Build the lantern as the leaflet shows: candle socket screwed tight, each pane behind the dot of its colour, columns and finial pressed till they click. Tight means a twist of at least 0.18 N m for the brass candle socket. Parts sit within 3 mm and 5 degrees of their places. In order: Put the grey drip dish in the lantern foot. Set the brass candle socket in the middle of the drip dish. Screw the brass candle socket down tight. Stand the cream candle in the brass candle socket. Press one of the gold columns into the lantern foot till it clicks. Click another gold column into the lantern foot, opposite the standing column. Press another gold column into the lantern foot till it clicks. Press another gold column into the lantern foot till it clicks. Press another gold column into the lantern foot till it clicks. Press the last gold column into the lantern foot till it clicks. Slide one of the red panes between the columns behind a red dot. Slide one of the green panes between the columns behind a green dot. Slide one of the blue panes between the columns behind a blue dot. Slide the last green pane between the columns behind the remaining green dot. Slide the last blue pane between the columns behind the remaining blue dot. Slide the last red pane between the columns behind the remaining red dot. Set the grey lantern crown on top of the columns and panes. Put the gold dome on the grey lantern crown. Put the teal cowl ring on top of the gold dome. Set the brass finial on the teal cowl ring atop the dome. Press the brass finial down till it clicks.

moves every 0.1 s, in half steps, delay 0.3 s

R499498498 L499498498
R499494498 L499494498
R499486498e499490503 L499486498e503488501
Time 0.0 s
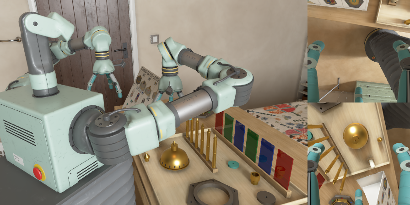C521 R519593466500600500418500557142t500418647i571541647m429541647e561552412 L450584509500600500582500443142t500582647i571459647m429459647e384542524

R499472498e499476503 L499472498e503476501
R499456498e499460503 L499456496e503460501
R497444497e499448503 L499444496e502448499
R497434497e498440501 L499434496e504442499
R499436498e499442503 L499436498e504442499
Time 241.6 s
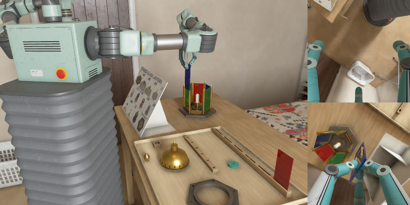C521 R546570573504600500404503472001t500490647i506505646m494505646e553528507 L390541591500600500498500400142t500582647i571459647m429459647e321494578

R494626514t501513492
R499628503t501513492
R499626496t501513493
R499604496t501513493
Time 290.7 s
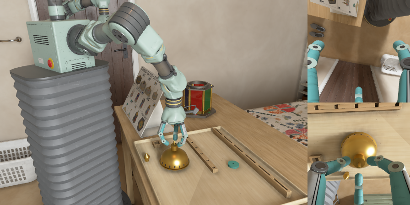C521 R522621458500600500473500404039t500472647i524514646m476514646e489508425 L431541638500600500449500414142t500582647i571459647m429459647e365494661

hold
hold
Rt500505500i497498500m503498500
R498498501t500512500i490494500m510494500
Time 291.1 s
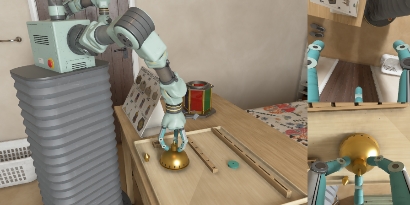C521 R522626458500600500473500404039t500472647i524514646m476514646e492511427 L431541638500600500449500414142t500582647i571459647m429459647e365494661

Rt500505498i494496498m506497498
Rt500502500i499499500m501499500
Rt500501499i499499499m500501500
Rt500510497i488493495m511494496
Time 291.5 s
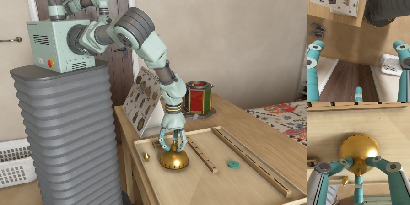C521 R522626458500600500473500404025t500480647i519511647m483510646e492511427 L431541638500600500449500414142t500582647i571459647m429459647e365494661

Rt500517492i479488489m520488489
Rt500516493i481489490m518490490
hold
hold
R497476499i482489490
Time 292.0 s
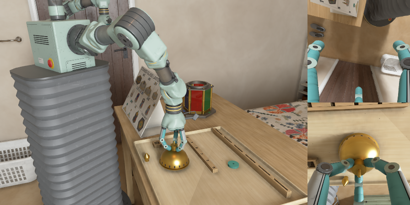C521 R522626458500600500473500404022t500481646i517510646m484509645e492511427 L431541638500600500449500414142t500582647i571459647m429459647e365494661

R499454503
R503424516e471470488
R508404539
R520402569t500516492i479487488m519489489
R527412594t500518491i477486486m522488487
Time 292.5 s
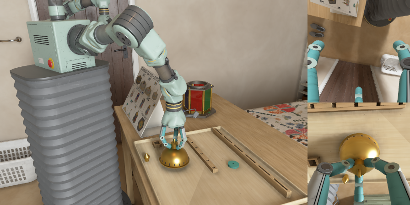C521 R522621459500600500473500404022t500482646i517510646m484509645e490508426 L431541638500600500449500414142t500582647i571459647m429459647e365494661

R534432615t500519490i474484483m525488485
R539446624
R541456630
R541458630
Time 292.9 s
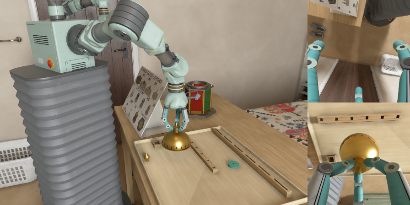C521 R526606472500600500473500404021t500482646i518510646m484508645e491507427 L430541638500600500449500414142t500582647i571459647m429459647e365494661

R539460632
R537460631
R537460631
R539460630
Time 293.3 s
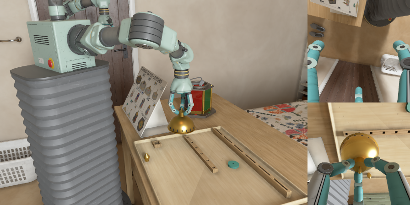C521 R533600491500600500473500404021t500482646i518510646m484508645e500513432 L431541638500600500449500414142t500582647i571459647m429459647e365494661

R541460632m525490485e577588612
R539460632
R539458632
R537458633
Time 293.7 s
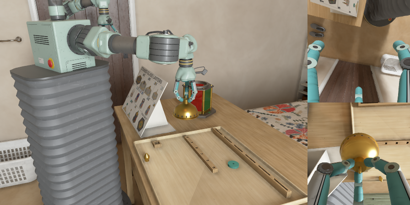C521 R540595513500600500473500404021t500482646i518510646m484508645e513528445 L431541638500600500449500414142t500582647i571459647m429459647e365494661

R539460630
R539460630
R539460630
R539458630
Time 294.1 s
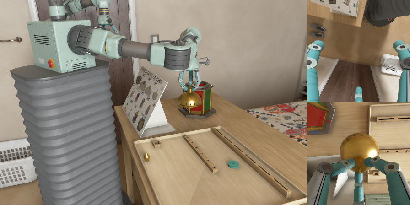C521 R548588538499600500473500404021t500483646i518510646m485508645e527539471 L431541638500600500449500414142t500582647i571459647m429459647e365494661

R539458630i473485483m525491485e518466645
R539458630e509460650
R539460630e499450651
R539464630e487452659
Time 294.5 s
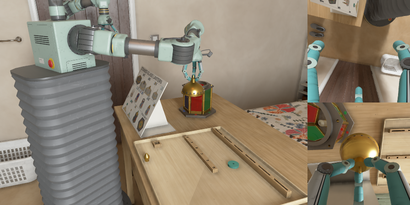C521 R555582560499600500473499404021t500483646i518510646m485509645e532537494 L431541638500600500449500414142t500582647i571459647m429459647e365494661

R537474625e476454658
R535484617e460466661
R524508585
R512528546
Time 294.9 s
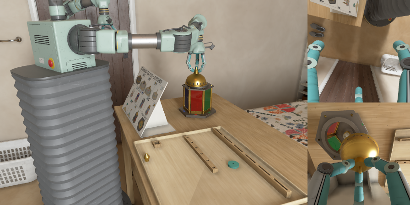C521 R562577581499600499473499404021t500483646i518510646m485509645e531528519 L431541638500600500449500414142t500582647i571459647m429459647e365493661

R502532512
hold
hold
hold
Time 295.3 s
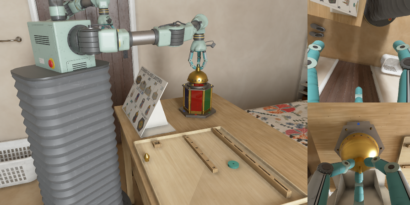C521 R566580593500600499473499404021t500483646i518510646m485509645e526528534 L430541638500600500449500414142t500582647i571459647m429459647e365494661

L497498499
hold
hold
Ri472486482m525492486
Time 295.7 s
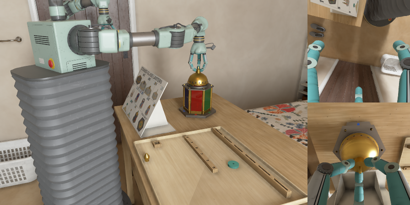C521 R566581592500600500473500404021t500483646i518510646m485509645e527529533 L431541638500600500449500414142t500582647i571459647m429459647e365494661

R496496495
hold
hold
hold
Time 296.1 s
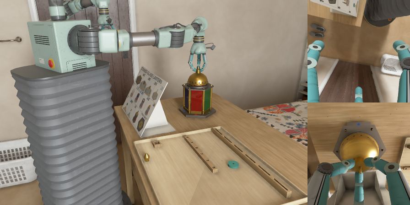C521 R566581592500600500473500404021t500483646i518511646m485510645e527529533 L431541638500600500449500414142t500582647i571459647m429459647e365494661

R496498499
R496500499t501517491m525491485
R496504499
R497508499
R497508497
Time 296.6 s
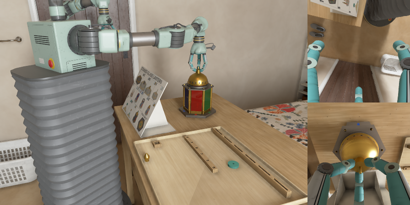C521 R566581592500600500473500404021t500483646i518511646m485510645e527529533 L431541638500600500449500414142t500582647i571459647m429459647e365494661

R497506497
R495502497
hold
hold
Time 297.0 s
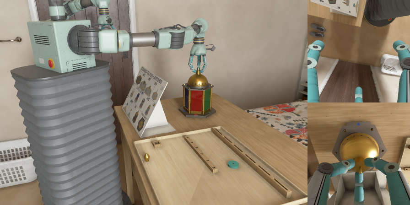C521 R566583592500600500473500404021t500483646i518511646m485510645e527530533 L431541638500600500449500414142t500582647i571459647m429459647e365494661

R497500497t501513494i478489487m519492490
Rt500504498i492496497m507498497
R497498497t500499500i501500500m499500500
Rt500498500i501501500m498501500
Rt500497500i502501500m498502500
Rt500496500i503502500m497502500
Rt500493500i505503500m494503500
Ri503502500m495503501
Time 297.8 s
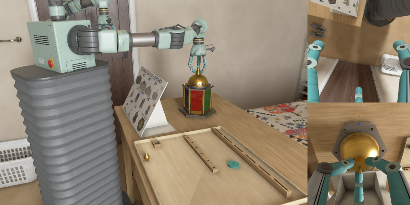C521 R566583592500600500473500404026t500481646i521512647m483510646e527530533 L430541638500600500449500414142t500582647i571459647m429459647e365494661

Rt500496501m496502501
hold
Rt500499500
Rt500499500m499500500
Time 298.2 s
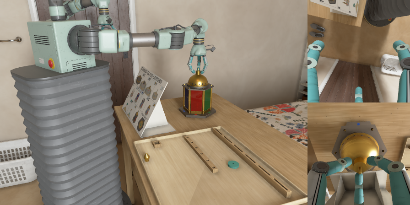C521 R566584592500600500473500404038t500474646i524514647m478513646e527530533 L431541638500600500449500414142t500582647i571459647m429459647e365494661

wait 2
R497478499
R497460499
R497440497
R495436491
R499444463
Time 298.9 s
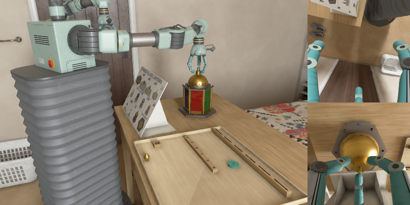C521 R566582592500600500473500404040t500472647i524514647m476514647e527530533 L431541638500600500449500414142t500582647i571459647m429459647e365494661

R503464428t500496500i503502500m496502500
R506498393t500493500i505503500m494503500
R509528376i505503500m495503500
R509550369t500497500
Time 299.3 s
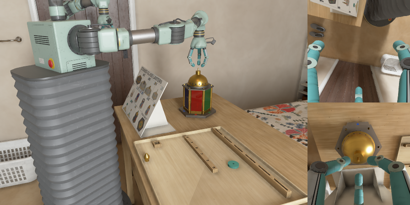C521 R566572588500600500473500404042t500471647i525514647m475514647e528524528 L430541638500600500449500414142t500582647i571459647m429459647e365494661

R511558367
R509558369e504544386
R509556369e496540388
R507556370e489540390
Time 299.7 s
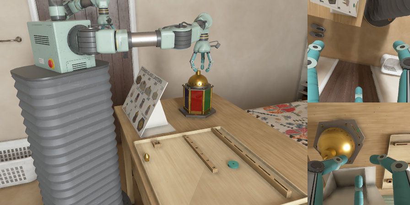C521 R568579567500600500473500404053t500466647i530517647m470517647e532529506 L431541638500600500449500414142t500582647i571459647m429459647e365494661

R509554369
R509556369
R509556369
R507556370
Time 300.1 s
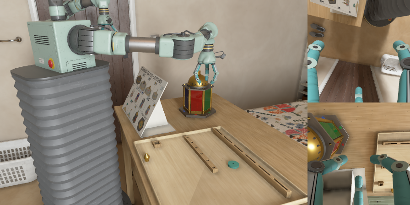C521 R570589546500600500473500404053t500465647i530517647m470517647e531535486 L431541638500600500449500414142t500582647i571459647m429459647e365494661

R507556370
R509554369
R509556369
R509556369
